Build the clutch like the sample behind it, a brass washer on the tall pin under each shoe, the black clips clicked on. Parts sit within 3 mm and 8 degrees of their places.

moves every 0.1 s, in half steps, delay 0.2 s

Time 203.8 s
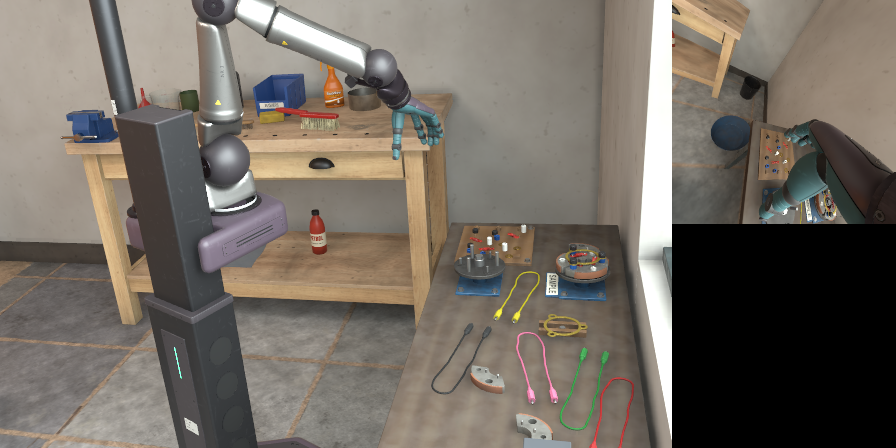C523 R529631665500600500565500576096t515488623i521606624m504606625r487607622l472604602e437537636

hold
Rm500498500
Ri498500500m500481499r500489501l500498501
Ri496500500m500456485r500458494l502476507
Ri495500500m502445462r502437467l506446496
Rm502459456r503449447l507439468
Ri498500500m502482469r502476456l505461455
Rr501496479l501489465
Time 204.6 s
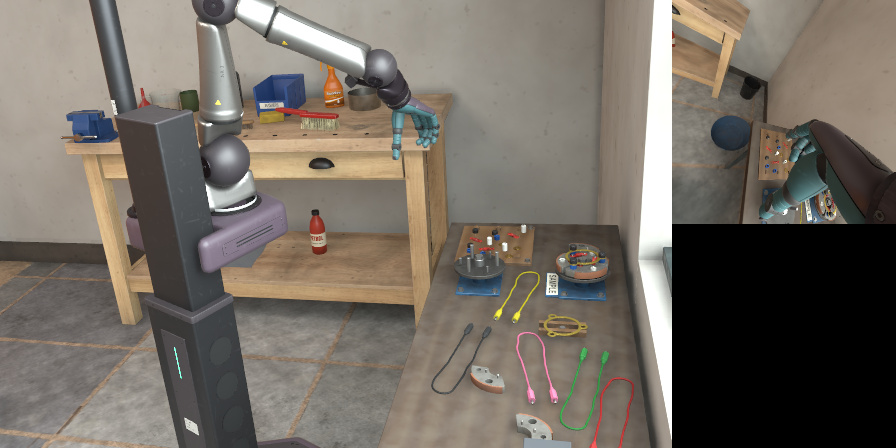C523 R529631665500600500565500576081t515488623i517606624m504562610r488563614l474577609e437537636

Rm500499493l500501483
Rt500501500i500499500r500501495
R487498519500494500500t500511501i500489501r500501496l501500497
R470494551500486500500t500514501i500488501
R451490584500478500500t500514499i499485495
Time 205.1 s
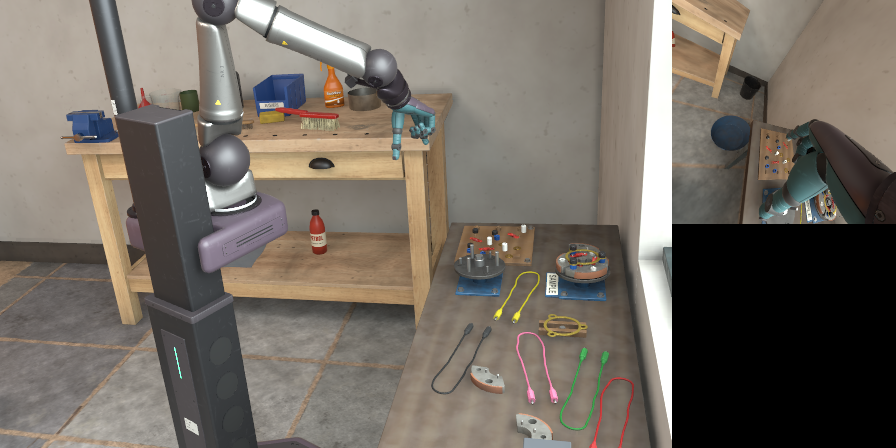C523 R529631665500600500565500576070t515489623i516604624m506544575r490540568l478539561e437537636

R436488604500472500500t500511493i500486488
R432486615500468500500t500513485i500486483
R428486617500468500500t500511485i501490488
R428486620500468500500t501511489i501490494
R428486620500468500500t501510495i501490499
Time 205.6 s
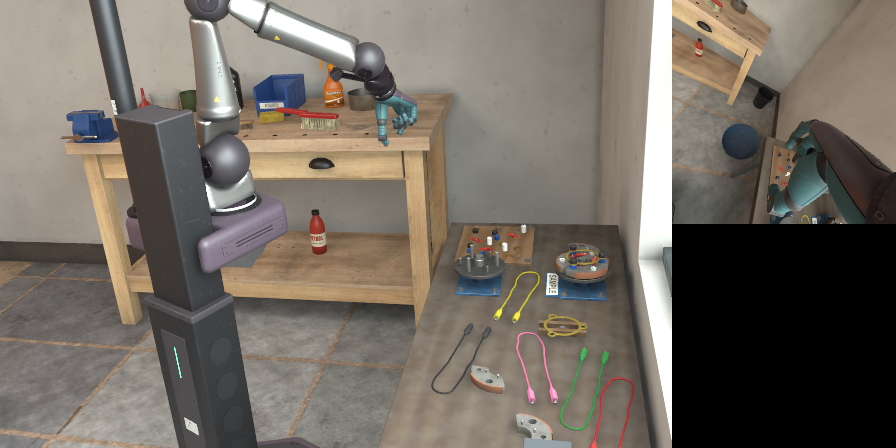C523 R519629682500600500552500586034t515512614i515578611m506544575r490540566l479539560e432536642

R428488620501466502500i501495500
R428488620501466502500t501509499i500495500
R430486619501466502500t500502499i500496498m500500499r500500499l500500499
R430486619502468499500t501511496i503485493m500500497r500500497l500500498
R430486619502468499500t501500500i500498500m501500500r500500499l500500499
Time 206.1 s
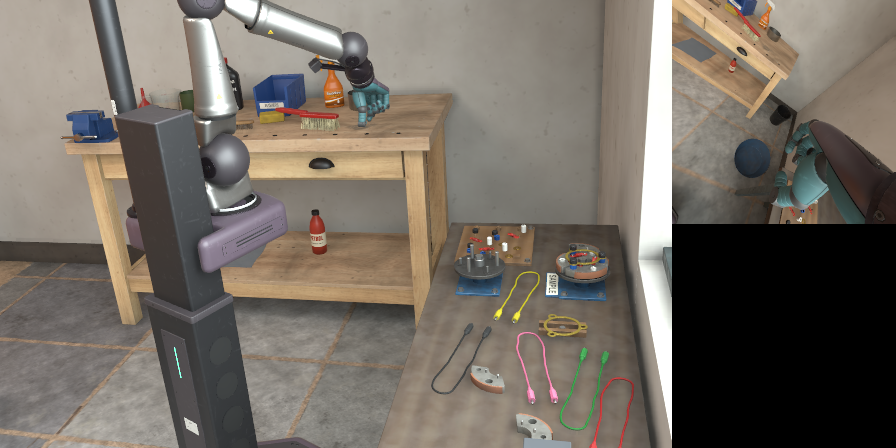C523 R504627706500600499531501595015t517526606i517568608m506543575r490540566l479539560e428536646

R428486620502468499500t501501501m500500501r500500501l500500501e549504482
R427486618501466502500t501502500i500499501m500500501r500500501l500500501e566508483
R430484619501466502500t500500501i500502501m500500501r500500501e579512491
R430484619501466502500e585514506
R430486619502468499500e585518520
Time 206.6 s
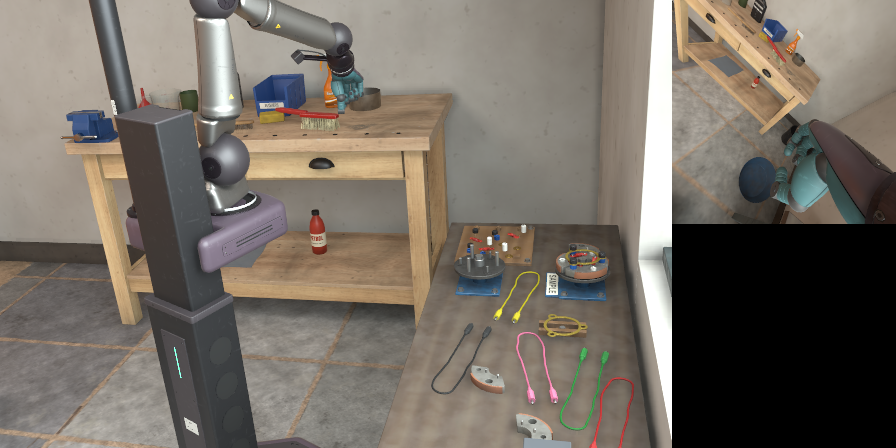C523 R490624730500600499509501600007t518531605i518562607m506543574r490540566l479539559e434536644

R432488615502470499500e580518534
R436488604502472499500
R451490579502478499500
R471494545
hold
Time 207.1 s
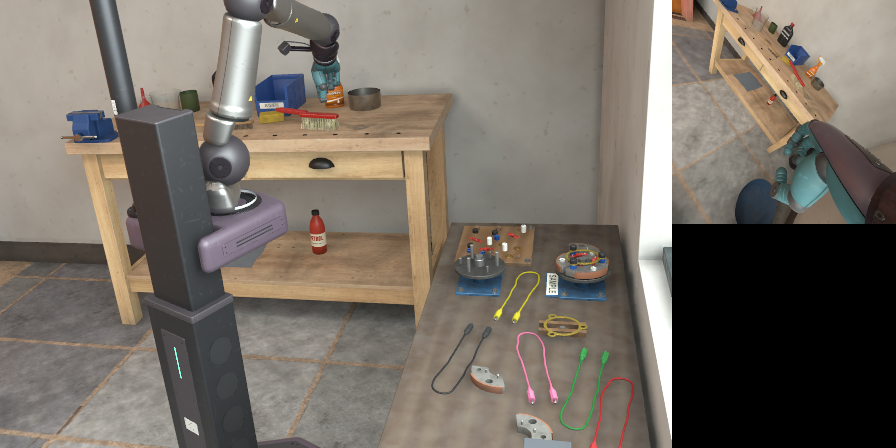C523 R476622753500600500487500599010t518529607i518565608m506543575r490540566l479539559e450539648

R495498503501498502500
hold
hold
hold
B500500498
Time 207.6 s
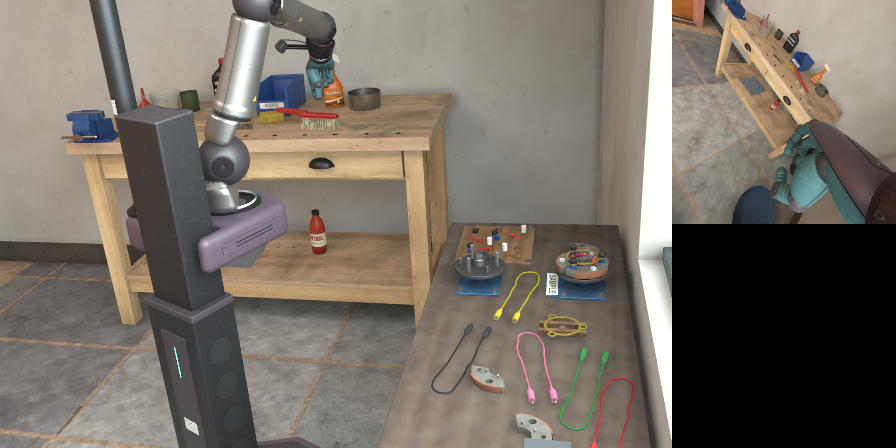C523 R474621757500600500483500599010t518529607i518565608m506543575r490540566l479539559e454541651

B502500491
B504499482
B505499474
B507498466
B508498458
